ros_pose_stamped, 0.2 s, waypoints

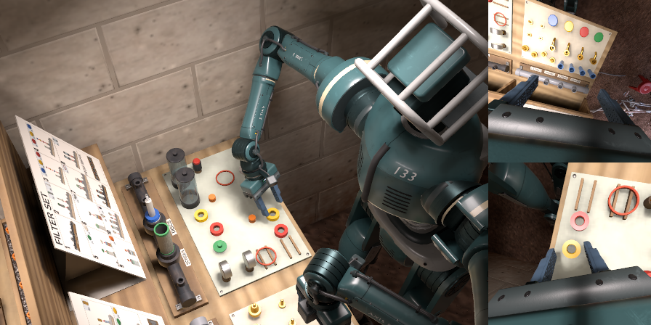R 226 -304 52, -15 39 -91, 93 35 0, 52. L 406 199 413, 0 0 -100, 0 100 0, 110. Base. Camera 721 586 1530, -27 -57 -78, -88 48 -5
right_pose: {position: {x: 0.2260, y: -0.3044, z: 0.0518}, orientation: {x: -0.555, y: -0.804, z: -0.121, w: 0.177}}
right_gripper: {position: 0.0518}
left_pose: {position: {x: 0.4061, y: 0.1989, z: 0.4133}, orientation: {x: 0.000, y: 1.000, z: 0.000, w: 0.000}}
left_gripper: {position: 0.1100}
base: {forward: 0.0000, left: 0.0000, turn_left: 0.000}

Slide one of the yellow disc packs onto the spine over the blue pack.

right_pose: {position: {x: 0.2264, y: -0.3053, z: 0.0498}, orientation: {x: -0.556, y: -0.803, z: -0.120, w: 0.177}}
left_pose: {position: {x: 0.4061, y: 0.1989, z: 0.4123}, orientation: {x: 0.000, y: 1.000, z: 0.000, w: 0.000}}
base: {forward: -0.0002, left: 0.0002, turn_left: 0.000}
